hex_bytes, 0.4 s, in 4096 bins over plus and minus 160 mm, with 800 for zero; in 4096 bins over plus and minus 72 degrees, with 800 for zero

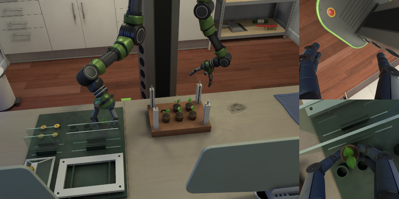R -218 831 843, -6 93 -37, -99 0 15, 30, tips 0 -23 145, 12 24 146, -12 23 146. L 318 1078 1540, -31 94 14, -86 -34 38, 126, tips 0 75 145, 12 -74 147, -12 -74 147. Base. Camera 1640, -2 63 78, 100 3 0

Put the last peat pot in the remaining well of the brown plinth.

74B54451E78F7FD90BE1B800800800800800800800800800800800800800800800000800800800800800800800800800800800800
